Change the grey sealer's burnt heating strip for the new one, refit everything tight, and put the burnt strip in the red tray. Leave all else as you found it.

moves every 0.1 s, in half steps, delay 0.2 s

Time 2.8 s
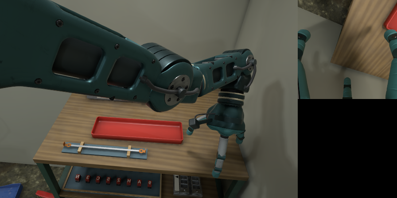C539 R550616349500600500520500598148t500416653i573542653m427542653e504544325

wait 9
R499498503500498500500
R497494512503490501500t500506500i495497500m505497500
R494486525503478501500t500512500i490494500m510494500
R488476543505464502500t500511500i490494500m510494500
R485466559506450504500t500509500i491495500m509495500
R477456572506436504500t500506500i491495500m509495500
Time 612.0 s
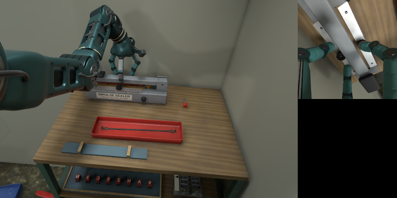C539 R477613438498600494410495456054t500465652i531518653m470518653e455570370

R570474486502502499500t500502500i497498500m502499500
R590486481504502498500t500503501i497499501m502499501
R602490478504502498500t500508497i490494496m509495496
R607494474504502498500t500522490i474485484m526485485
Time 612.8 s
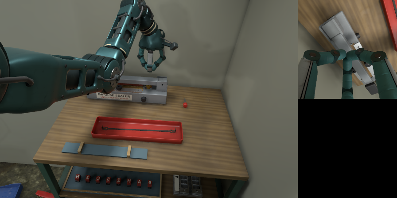C539 R507604430499600497409498458002t500488647i507504645m492504645e471570367

R592520470504502498500
R579540471
R564558476502502499500
R550576480502502499500
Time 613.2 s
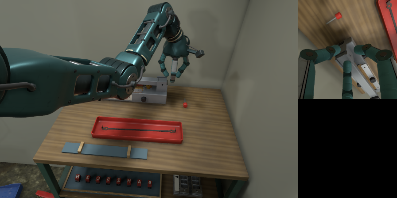C539 R528606423500600499409499459032t500475653i521512653m479512652e482570362

R541582484
R530568489
R521546493
R510522498
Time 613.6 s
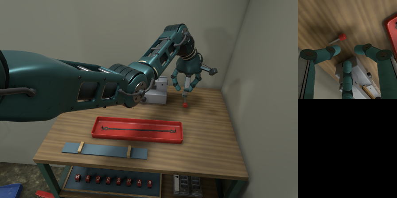C539 R539621419499600500408499460033t500475653i521512653m479512652e487572357

hold
R500498500502502499500
hold
hold
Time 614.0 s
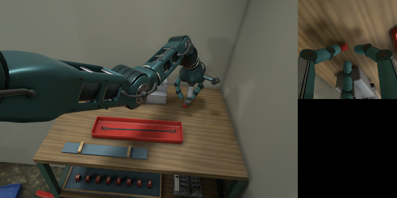C539 R542627418500600500408500460033t500475653i521512653m479512652e489571356

R499516498499498498500
R499532498
R499540498
R500538500
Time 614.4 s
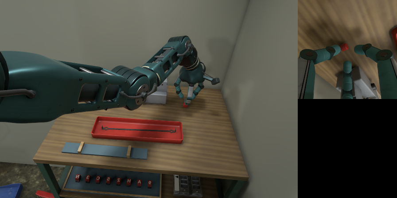C539 R542628418500600501408501460033t500475653i521512653m479512652e488572356

R500534500
R500524500
R500512500
hold
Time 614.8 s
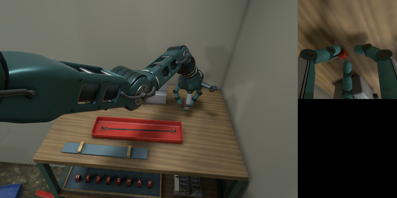C539 R542636418501600500408501460033t500475653i521512653m479512652e488572356

hold
Rt500503500i497498500m501499501
Rt500509500i495497500m506496501
Rt500505500m509495500
Rt500505500i495497500m505497500
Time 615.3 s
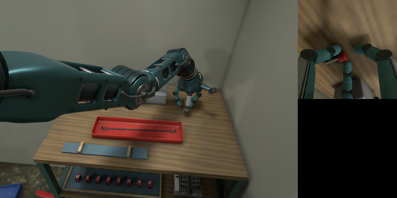C539 R542638418501600500408501460031t500477653i520512653m479512653e488572356

Rt500504500i495497500m505497500
Rt500506498i494497497m506497497
Rt500510495i490494494m512493493
Rt500513493i487493491m516490489
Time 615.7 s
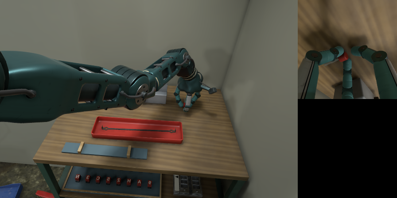C539 R542638418501600500408501460018t500483653i514508653m484509654e488572356

hold
Rt500513494i493496497m517490491
Ri497498499m517490491
hold
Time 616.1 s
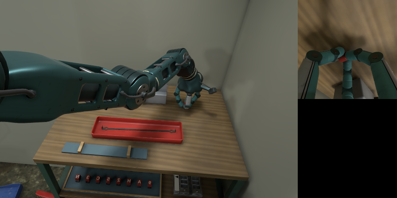C539 R542638418501600500408501460008t500484652i504502646m485508652e488572356

Rt500511495i499499500m515491492
Rt500509496i501501501m512492494
Rt500510496
R500496500
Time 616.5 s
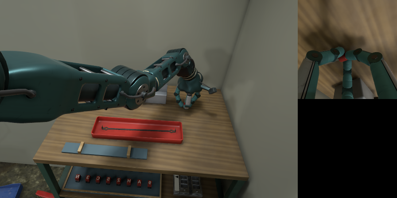C539 R542638418501600500408501460009t500484652i504502647m485508652e488572356

R499480498i500500499m512492493
R495462498
R480444494503498501500t500510495i498499499m513491493
R459434488507498501500
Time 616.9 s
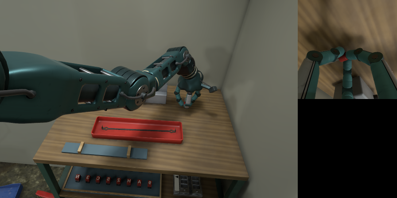C539 R542635417501600500408501460009t500484653i505503647m485509653e488572356

R443424482511498500500t500511494i497498498m514491492
R433420478511498500500t500513494i496498498m516490491
R425426475513498499500t500513493i495497497m517489490
R422440474513498501500m517489490
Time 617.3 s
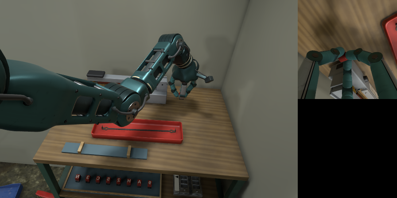C539 R533621415501600507409504459009t500484652i504502647m485509653e483581351

R434470475512498501500m517489490
R450498481509498500500t500513494i496498498m516489491
R469520490m516489491
R488530497t500509496i501501501m511492494
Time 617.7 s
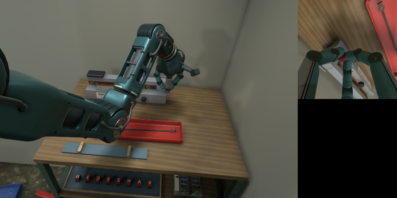C539 R519611410502599516410509458008t500484652i504502647m485508653e475590346

R497534499m512492494
R500532500m512491494
R500520500i499500499m512491493
Rm512491494
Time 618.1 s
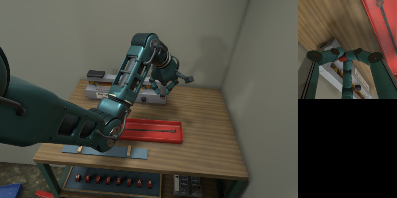C539 R516617409502599517410509458009t500484652i505503648m485509653e472594342

Ri498499499m512491493
Rt500510495i498499499m512491493
Rm513491492
R500498504503500501500t500511495i498499498m513490492
R501498506m513490492
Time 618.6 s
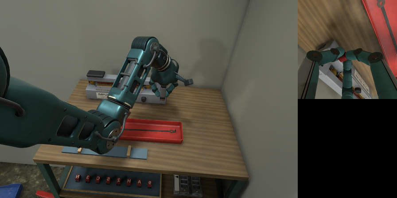C539 R516618409502599517410509458009t500484652i504503647m485509653e471595341

R501498508m513490493
R500500511i498499499m513490493
R500500511m513490493
R500500511m513490492
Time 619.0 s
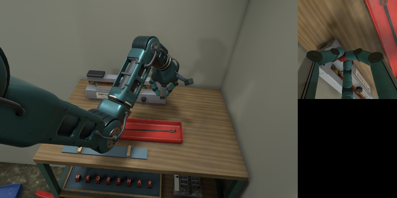C539 R516618411501598518410509458009t500484652i504502647m485508653e472594342

R500500511m513490492
R501500513m513490492
R501498513m513490493
R501498513m513490493
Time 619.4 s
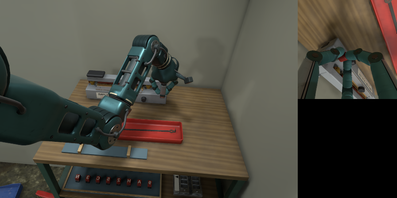C539 R516618413501598518410509458009t500484652i504502647m485508653e472593343

R500500511m513490492
R500500511m513490492
R501500513i497499499m514489492
R499498513t500512494i497498498m514489491
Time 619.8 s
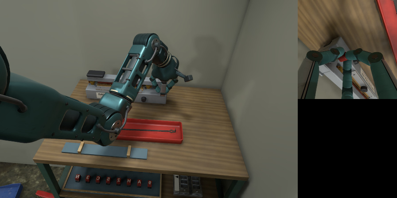C539 R516618415501598518410509458009t500484652i504502647m485508653e472592345

R499500513m514489491
R500500511m514489491
R500500511m514489491
R500498511m514489491
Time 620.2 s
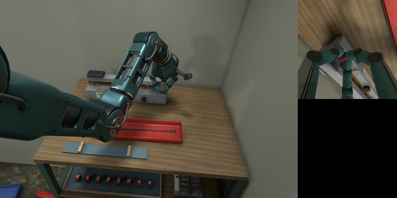C539 R517618418501598518410509458008t500484652i504502647m485508653e473590347

R501498513m514489491
R501500513m514489491
R501500513m514489491
R500500511m514488491
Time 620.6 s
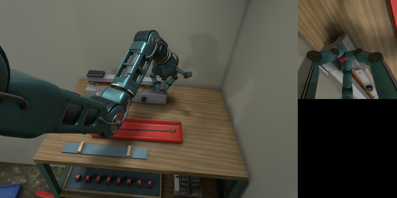C539 R517618421501598518410509458008t500484652i504502647m485508653e473589348

R500498511m514488491
R501498506m514488491
Rt499513494i496498498m514488491
R500500500i496498497m515488490
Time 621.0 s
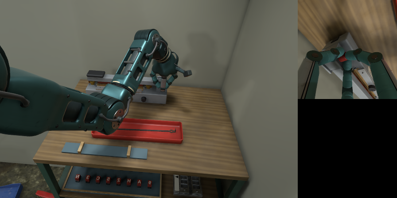C539 R517618423501598518410509458008t500484652i504502647m486508653e473588350

Rm515488490
Rm515487490
Rm515487491
Rm514487491
Rm514487491
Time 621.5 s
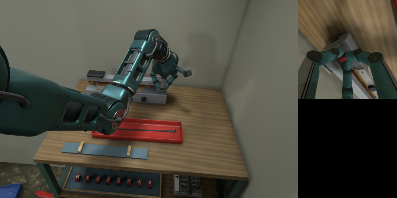C539 R517618423501598518410509458008t500484652i504502646m486508652e473588350

Rt500509496i498498498m510491494
Rt500502499i499500500m502498499
Rt500499500i501500500m499500500
Rt500499500i501501500m499501500
Rt500498500i502501500m498501500
